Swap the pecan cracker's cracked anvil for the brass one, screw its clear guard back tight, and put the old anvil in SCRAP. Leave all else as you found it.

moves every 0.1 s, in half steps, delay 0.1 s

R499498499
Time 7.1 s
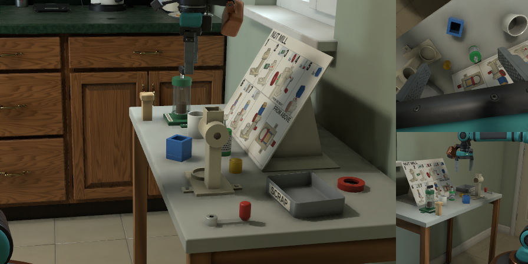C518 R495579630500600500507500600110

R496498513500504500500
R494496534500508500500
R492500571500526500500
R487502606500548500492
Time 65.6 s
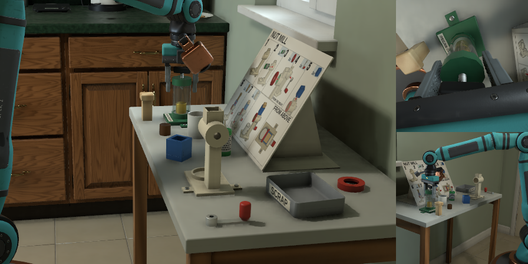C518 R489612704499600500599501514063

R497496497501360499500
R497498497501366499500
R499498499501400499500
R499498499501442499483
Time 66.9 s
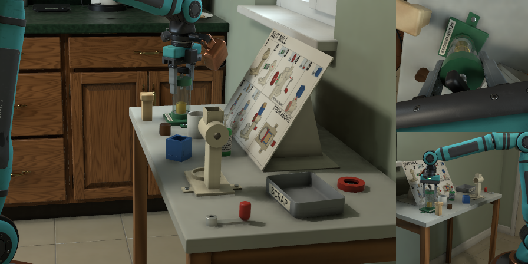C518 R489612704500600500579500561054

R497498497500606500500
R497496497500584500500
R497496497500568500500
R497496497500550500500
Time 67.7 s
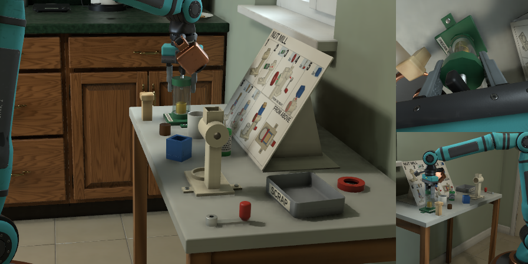C518 R489612704500600500600500491054

hold
hold
R497496497500508500516
hold
R499498499
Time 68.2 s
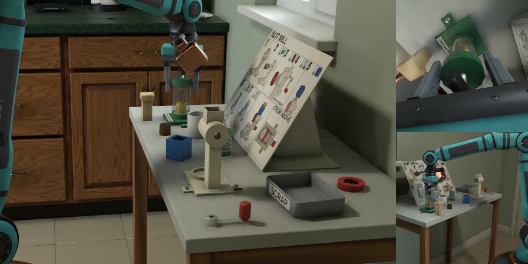C518 R489612704500600500599500489070

hold
hold
hold
hold
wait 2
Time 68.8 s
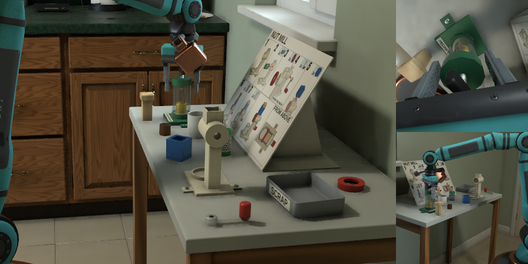C518 R489612704500600500599500487070

R499476499
R499452499
R499420499
R497400497
R496400493500498500500
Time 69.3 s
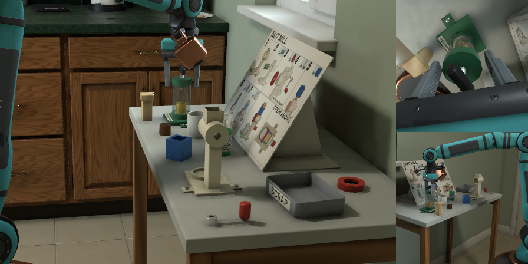C518 R489604704500600500599500487070

R493416484500492500500
R486452460500484500500
R477490435500472500493
R467526405500458500500
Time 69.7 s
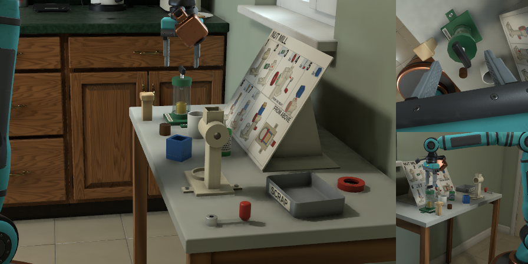C518 R488593702500600500600500491070

R462554388500446500493
R460578381500438500500
R460594387500436500500
R466608407499438499500
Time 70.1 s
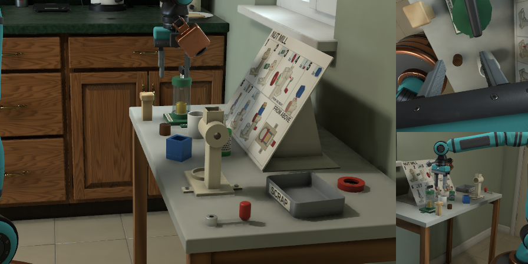C518 R483602684500600501598500522056

R473612431499444499500
R484598459499458499500
R492578477500474500500
R496546490
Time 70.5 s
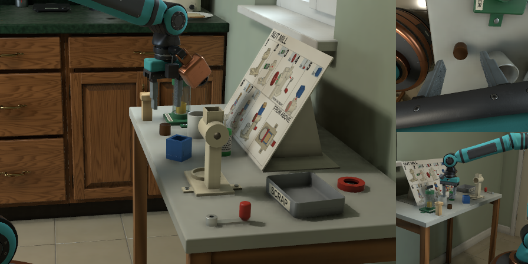C518 R479619673500600500587500550056

hold
hold
hold
hold
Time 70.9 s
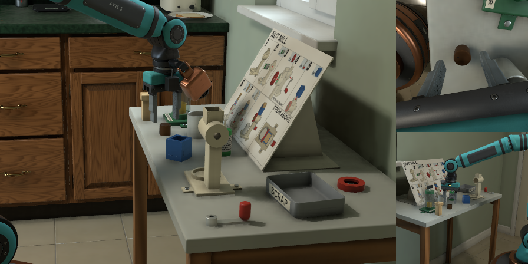C518 R479624673500600500585500552056

R499514499500500500493
R499530499500500500492
R497544497
R497542497
R497528497
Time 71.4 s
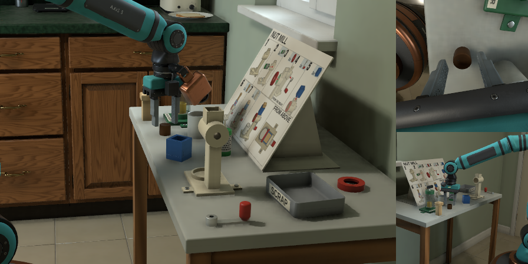C518 R479629672499600500585500552048

R499514499501500499473
hold
hold
hold
